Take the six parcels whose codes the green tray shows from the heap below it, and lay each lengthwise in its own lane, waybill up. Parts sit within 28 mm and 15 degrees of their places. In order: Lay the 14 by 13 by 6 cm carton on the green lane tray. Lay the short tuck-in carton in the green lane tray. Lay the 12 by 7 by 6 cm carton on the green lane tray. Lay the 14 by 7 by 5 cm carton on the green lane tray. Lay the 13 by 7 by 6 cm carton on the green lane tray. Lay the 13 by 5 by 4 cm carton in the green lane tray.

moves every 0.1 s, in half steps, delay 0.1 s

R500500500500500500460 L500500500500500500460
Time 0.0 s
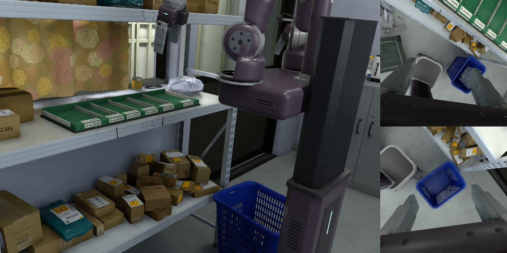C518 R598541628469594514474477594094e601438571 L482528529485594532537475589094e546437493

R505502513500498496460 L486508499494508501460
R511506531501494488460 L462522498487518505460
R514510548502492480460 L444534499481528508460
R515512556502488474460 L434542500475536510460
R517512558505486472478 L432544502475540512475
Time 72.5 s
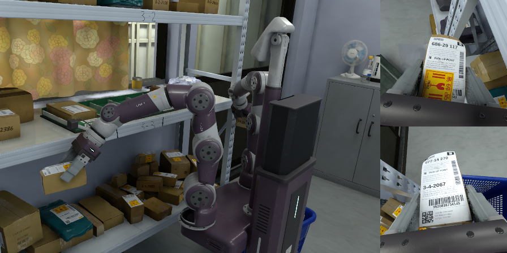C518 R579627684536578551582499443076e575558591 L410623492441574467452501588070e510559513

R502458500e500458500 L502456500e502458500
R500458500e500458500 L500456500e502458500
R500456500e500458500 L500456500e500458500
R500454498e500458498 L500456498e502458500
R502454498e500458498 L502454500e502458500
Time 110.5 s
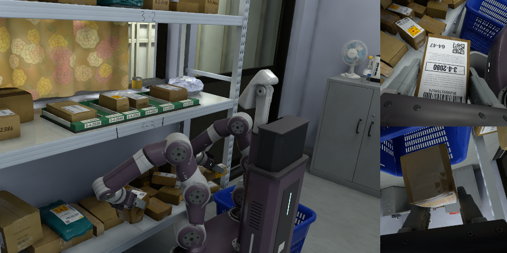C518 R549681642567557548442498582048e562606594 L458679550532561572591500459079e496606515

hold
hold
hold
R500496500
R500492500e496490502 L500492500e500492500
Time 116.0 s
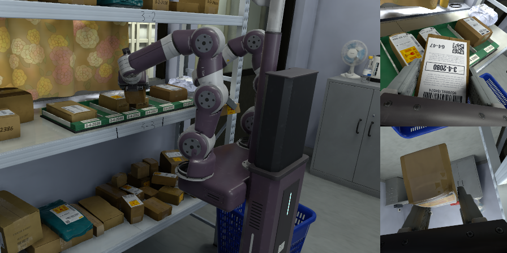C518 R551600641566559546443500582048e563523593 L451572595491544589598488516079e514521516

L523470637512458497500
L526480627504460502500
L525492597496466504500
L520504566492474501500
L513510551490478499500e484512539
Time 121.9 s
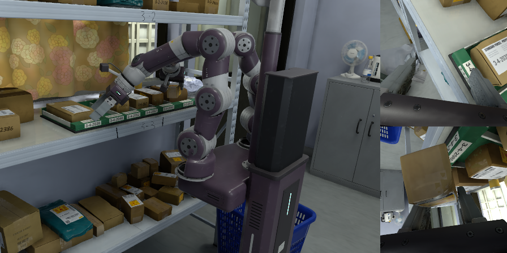C518 R480576618504563578400499507048e544526585 L421589528433573483474499597094e519521514

R371474460502456502500 L472510397498472500500
R371474458502456502500 L479506422498480500500
R374476456500454504500 L488502455498488502500
R376480454500452504500
R380488452500454504500
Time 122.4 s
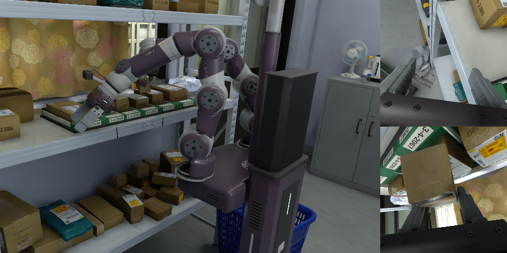C518 R447571607474563573405498468048e530533580 L416591511437572473460499591094e515521517

R382496453497454506500 L504498500498498500500
R386510455495454506500 L502498498
R392524458495454506500
R401542464493456505500
R410554471493458507500
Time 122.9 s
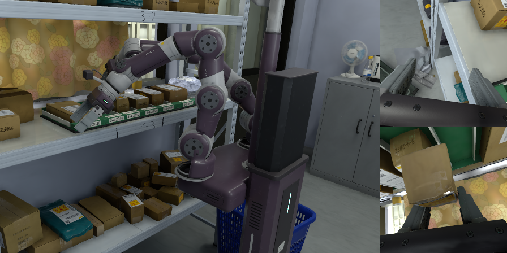C518 R417576595447564555425494434048e516544577 L416591511437572472459500591094e515521517

R435556488493472505500
R465548505
R487530509500496502500
R499512506
hold
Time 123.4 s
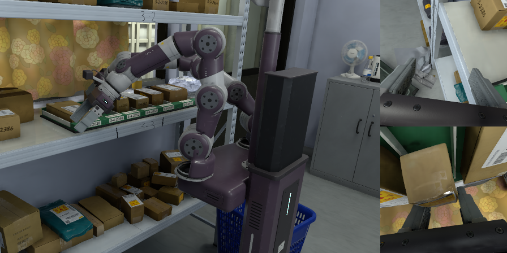C518 R408586594438564546434490425048e512548579 L416591511437572472459500591094e515521517

R504498500
R502498500
hold
hold
L504498500
hold
L504498500
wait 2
R498512502500502504500
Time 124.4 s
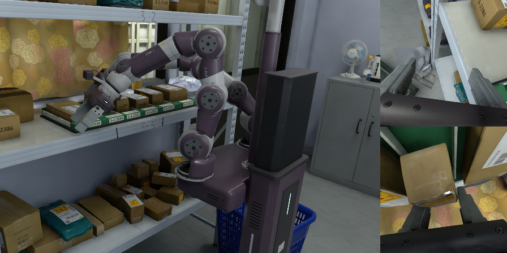C518 R408586595439564546434490425048e512548579 L416591511437572472459500591094e515521517

R495528506501504508500
R495534506503502508500
R498528504
R500522502
R500520504
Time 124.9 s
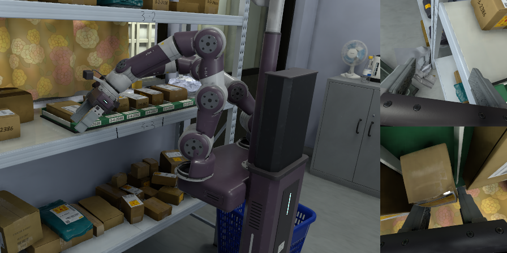C518 R406593596436561548434488426048e511550579 L416591511437572472459500591094e515521517

R500512502
hold
hold
hold
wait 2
R506496501
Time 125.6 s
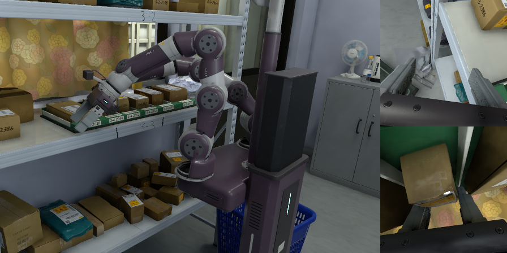C518 R406596596436561548434488426048e511550579 L416591511437572472459500591094e515521517

hold
hold
hold
R502498500500502500510
R502498500500500500509
hold
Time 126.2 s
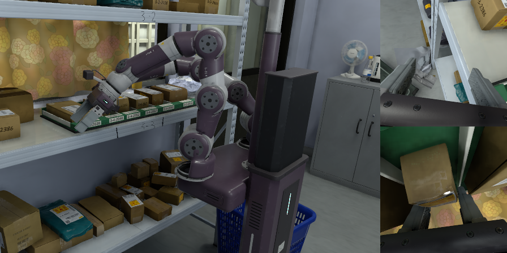C518 R406596596437561548433488427059e511550579 L416591511437572472459500591094e515521517

hold
R504494500
R508476497
R513452493
R519428490
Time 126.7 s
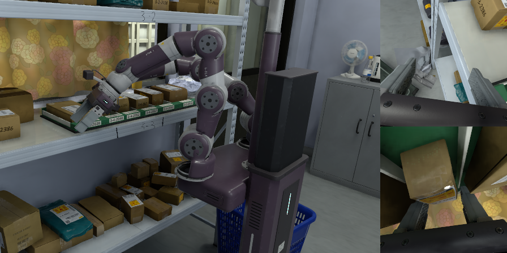C518 R407593595436561548434488426057e512548579 L416591511437572472459500591094e515521517

R531416489
R564432498500502500500
R599462511
R619488519500502500500
R623504520500502500537
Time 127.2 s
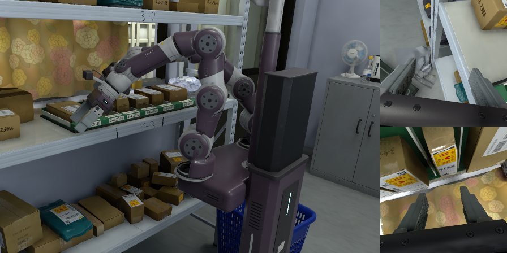C518 R422578595436560548433488426057e530533581 L416591511437572472459500591094e515521517

R621516518500500498500
R621524516
R619530513498500496500
R619532513500500496500
R615530513500500498500e592482521
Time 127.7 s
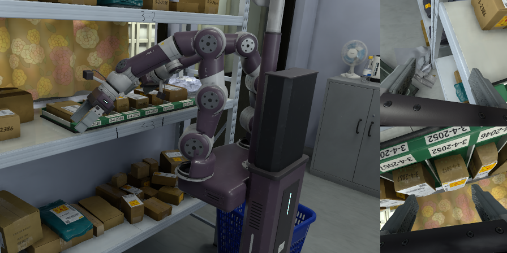C518 R453582599436560547434488425094e557524586 L416591511437572472459500591094e515521517

R609528512498500498500e584480520 Le498498500
R585522512e565484516
R560516508e545492512 Le500502500
R532508505e524496506
R512504503
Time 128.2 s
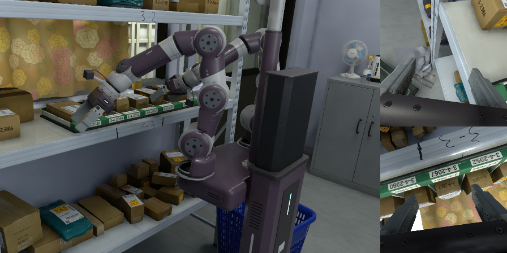C518 R476588601435560547435488425094e573521590 L416591511437572472459500591094e515521517

hold
hold
hold
hold
R500500500
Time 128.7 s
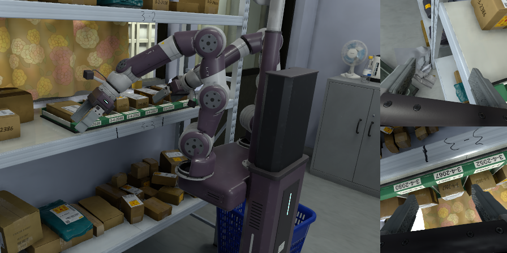C518 R476588601436561547434489425094e573521590 L416591511437572472459500591094e515520517

hold
R500500500
hold
hold
hold
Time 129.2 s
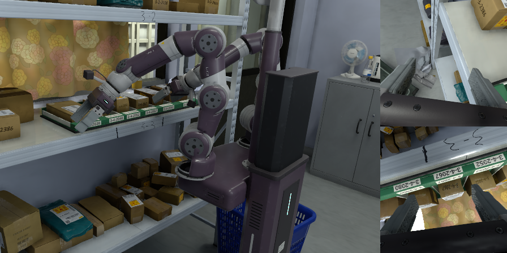C518 R476588601436561547434489425094e573521590 L416591511437572472459500591094e515520517

done
